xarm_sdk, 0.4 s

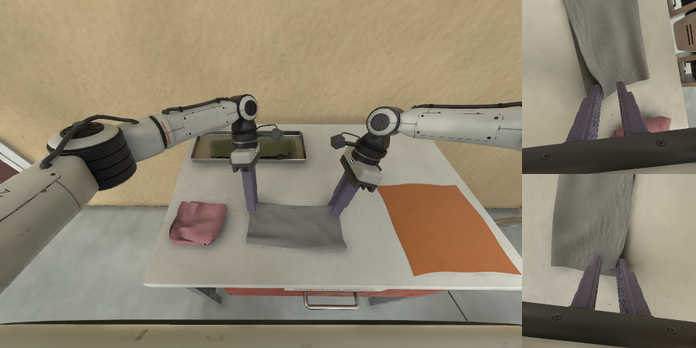R 417 -207 824, -30 23 -93, 94 -9 -33, 23. L 429 25 829, -53 -8 -84, -84 15 52, 24. Base. Head 0 52. Camera 145 0 1330, 62 0 -79, 0 -100 0
right.set_servo_cartesian([416.8, -206.6, 824.3, -160.4, -10.9, 80.8])
right.set_gripper_position(153)
left.set_servo_cartesian([429.3, 24.9, 829.4, 148.6, -8.7, -95.0])
left.set_gripper_position(161)
base.move(0.0, 0.0, 0.0)
head.move(0.1, 51.9)

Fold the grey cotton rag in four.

right.set_servo_cartesian([454.6, -214.9, 841.7, -165.1, -9.3, 81.9])
right.set_gripper_position(192)
left.set_servo_cartesian([448.3, 23.7, 855.4, 155.7, -7.5, -97.2])
left.set_gripper_position(191)
head.move(0.1, 52.1)
